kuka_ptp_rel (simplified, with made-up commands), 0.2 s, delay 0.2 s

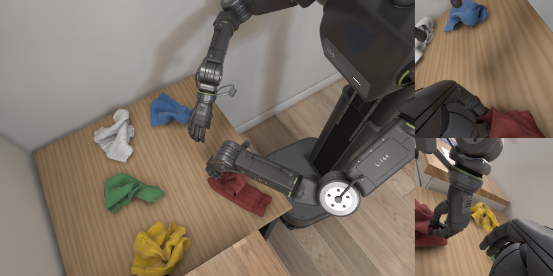R joints 47 48 -67 106 53 -40 10, 518 -103 968, 12 13 -98, 67 72 18, 49, tips 12 8 105, 18 70 106, 3 70 105, -11 71 102, -23 73 92. L joints 47 17 -67 77 51 -69 -7, 505 19 877, -16 27 -95, -49 82 32, 0, tips 11 -42 101, 19 -46 105, 3 -47 106, -10 -40 102, -23 -43 92. Torso joints 842. Base. Camera 627 375 1802, -11 -48 -87, -92 38 -9

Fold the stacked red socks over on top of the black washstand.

R: GRIP(49.7)
L: PTP_REL {A1 0.22, A2 -1.39, A3 -0.26, A4 -2.39, A5 0.03, A6 0.21, A7 -0.62}
L: SET_thumb({thumb_x 0.0, thumb_y 1.4, thumb_z 1.6})
L: SET_ring({ring_x 0.0, ring_y -1.0, ring_z 0.5})
